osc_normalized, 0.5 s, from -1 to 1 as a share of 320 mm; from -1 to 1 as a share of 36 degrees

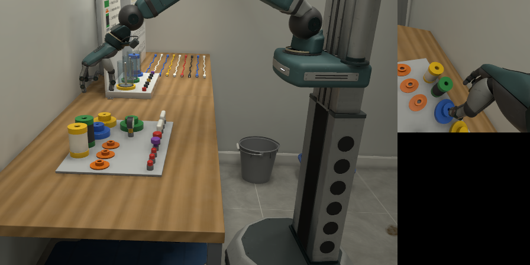R 763 200 181, 0 0 -100, 97 25 0, 44, tips 15 6 124, 15 87 125, 6 44 74. Base. Camera 563 1421 518, -9 -93 -37, -100 8 3

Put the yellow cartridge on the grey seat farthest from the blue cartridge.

[0.002, -0.003, 0.001, 0.000, 0.000, 0.000, 0.07, 0.000, 0.000, 0.000, 0.000, 0.000, 0.000, 0.000, 0.000, 0.000, 0.183, 0.016, 0.286]
